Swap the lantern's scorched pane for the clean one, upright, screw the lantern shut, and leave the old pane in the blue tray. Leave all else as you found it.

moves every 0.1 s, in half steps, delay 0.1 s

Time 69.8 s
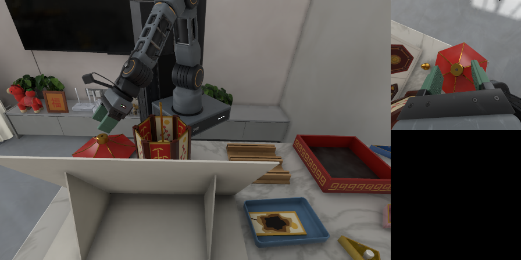C534 R426589386443572462444500583060e486499463

R491534490499498499500
R489542488
R488540489500500500460
R490532492500500500500
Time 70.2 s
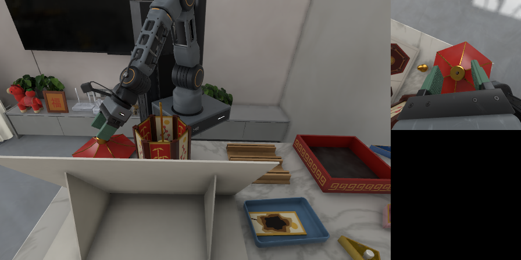C534 R424597384443573461444500583060e481501456

R493522495
R499510499
hold
R500500500
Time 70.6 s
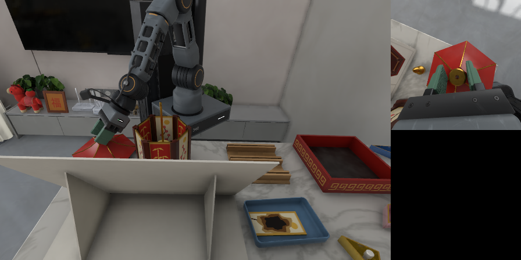C534 R423599383443573461444500583037e480502454

hold
hold
hold
R500486500
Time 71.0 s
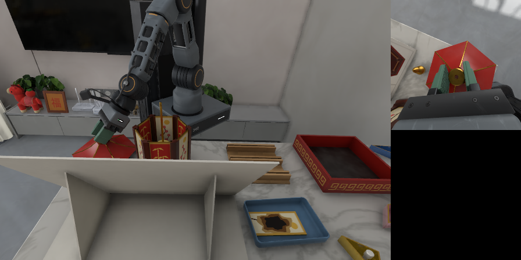C534 R423599383443573461444500583031e480502454

R500470500
R500448500
R500428500500502500500
R503404500500504500500
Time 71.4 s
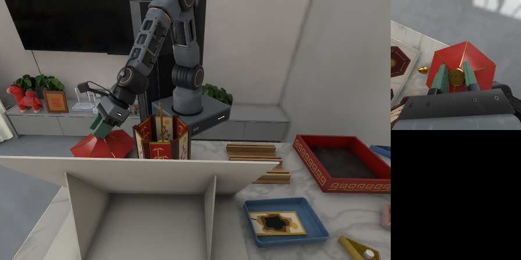C534 R423592383443573461444500583031e482501458

R507388499500508500500
R516380497500510500500
R526378496500512500500
R540380491500514500500
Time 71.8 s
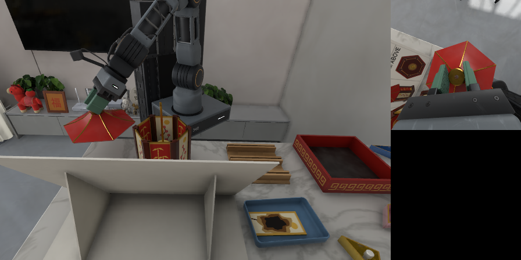C534 R425569382441573465449500586031e488498468

R553386487500516500500
R569396481500516500500
R582408477500514500500
R595422474500510500500
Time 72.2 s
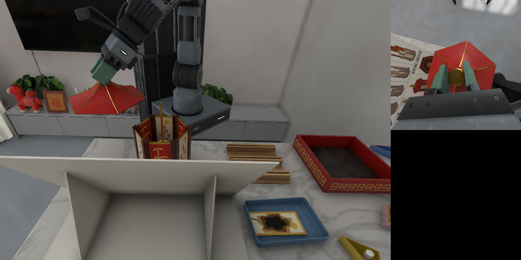C534 R437546380438573471458500591031e492498475

R602434470501506501500
R609448469
R611462467499502501500
R598486471
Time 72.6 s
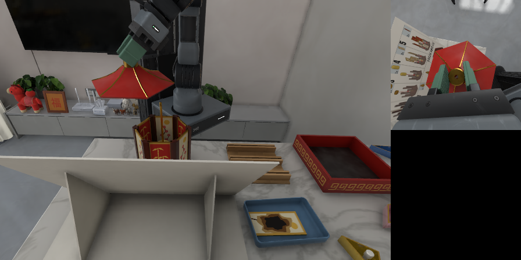C534 R462533373437573474462499592031e492498471

R575508476
R545528484
R523536493
R509530498
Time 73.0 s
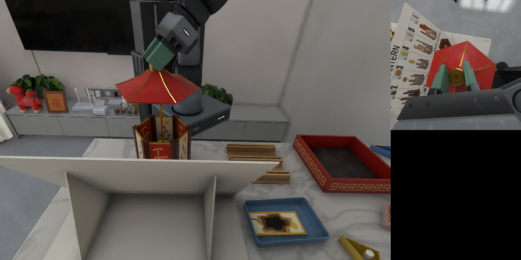C534 R473536370436573474462500593031e493498467

R501518499
hold
hold
hold
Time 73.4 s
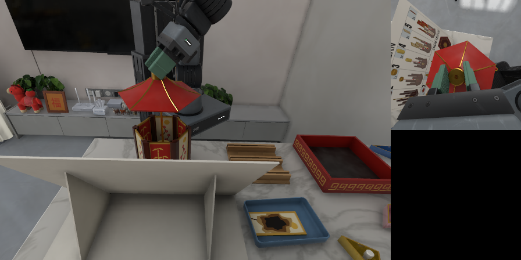C534 R473540369436572474462500593031e493498467

R501506499500496500500
R503512500500494500500
R501516501
R500514500500498500500
R500516500
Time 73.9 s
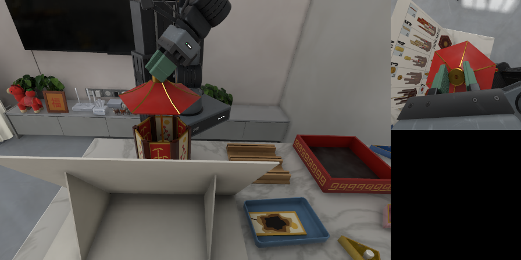C534 R473542370437572472460500591031e493498467

R500518500
R500526500
R500538500
R500548500
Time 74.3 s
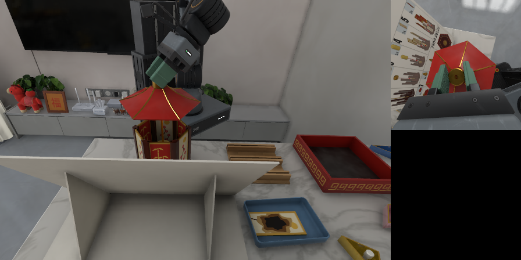C534 R473546369437572472459500591031e493498467

R501554501
R503552500
R503548500
R500538500
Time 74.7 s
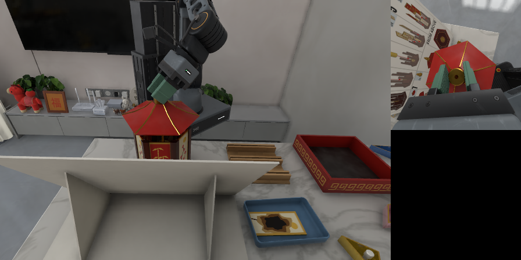C534 R473557370437572472459500591031e494499465

R500534500
R500538500
R500514500
R500506500
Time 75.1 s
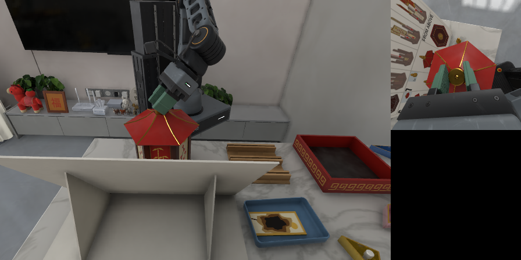C534 R473563370437572472459500591031e494499463

hold
hold
R500502500500500500525
hold
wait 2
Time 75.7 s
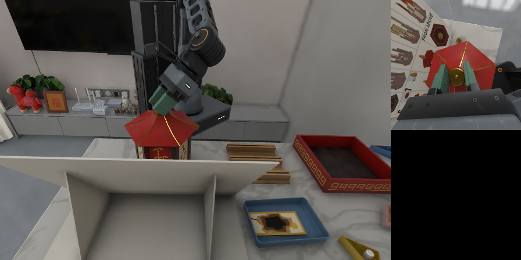C534 R473564370437572472459500591035e494499463

hold
hold
hold
hold
R503492500
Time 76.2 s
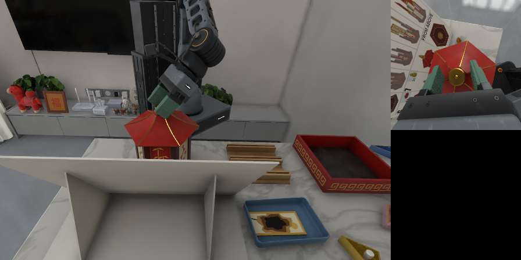C534 R473564370437572472459500591056e494499463

R508478503
R512462508
R518446511
R509442510500504497494
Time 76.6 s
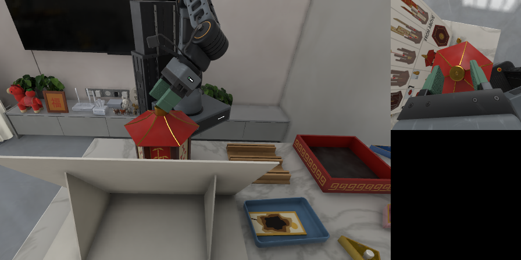C534 R475559371437572472459500591056e494499465

R490452507499506496500
R465474488498516491500
R445496463494530484500
R432518437490550477500
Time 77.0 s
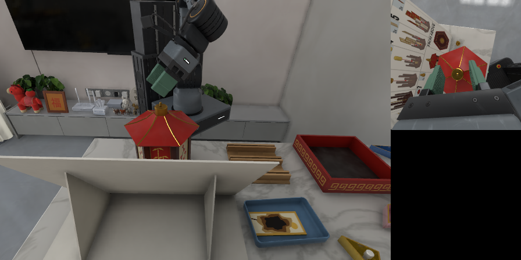C534 R472550370439575476467503594050e493498467

R427534423487566468500
R425548423485576462500
R420562432481578461500
R420576456481578461500
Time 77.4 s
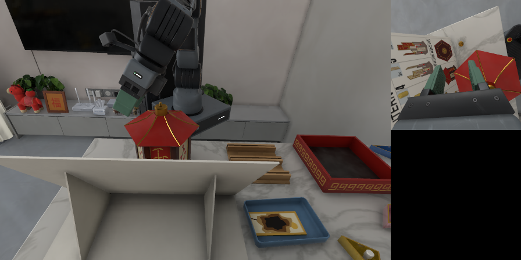C534 R457558355451587496517514598050e490504444

R423590480482578459500
R432602502484580461500
R445610517484580461500
R460612525483572464500
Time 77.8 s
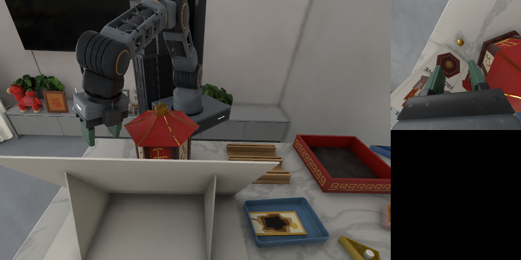C534 R442577352478598505571512570050e479514430

R473612524486560470500
R484602518490544480500
R492580510495524488500
R498550504497508494500
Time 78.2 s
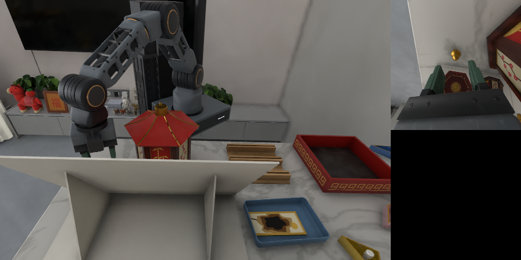C534 R436600356499600501593501536050e470518428

R501522501499502499500
hold
hold
hold
R499518499
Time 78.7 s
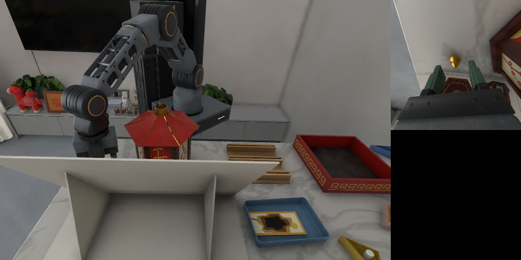C534 R437604356500600500594500534050e469519427

R499536499
R497548500
R499542501499500501468
R500534500
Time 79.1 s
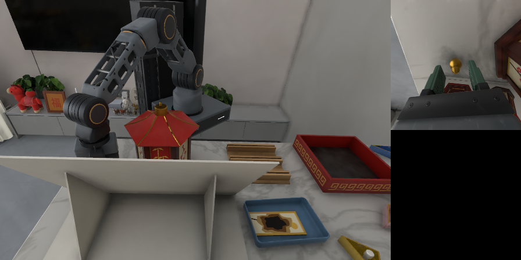C534 R436611356500600500594500534050e468522424

R501522499
hold
R500504500
hold
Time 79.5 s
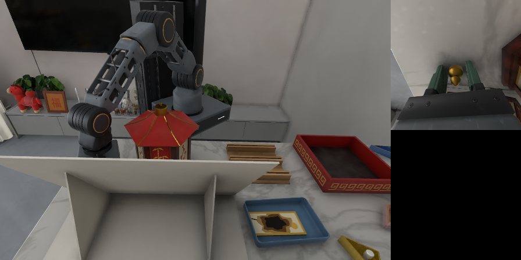C534 R436615356500600499594500534036e467523423

hold
hold
hold
R500484500
R500464500500498500500
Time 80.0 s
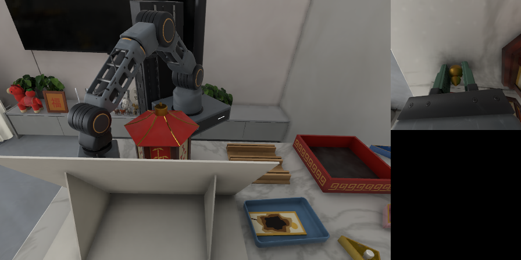C534 R436615356500600500594500534027e467523423

R501430499500490500500
R506406495500478500500
R513386488500452500500
R522380480501426501500
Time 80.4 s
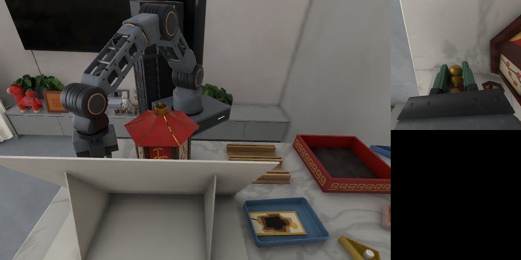C534 R437600355500600499590500545027e469519427

R531384472503410500500
R541392465501402499500
R551402464500400500500
R563408465500398500500
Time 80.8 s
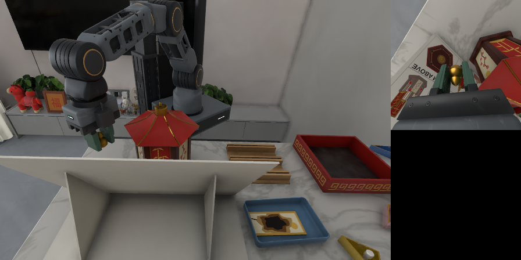C534 R444576349500600500544500590027e473517428

R574414471500398500500
R580420481500398500500
R586424506500400500500
R586432533500400500500
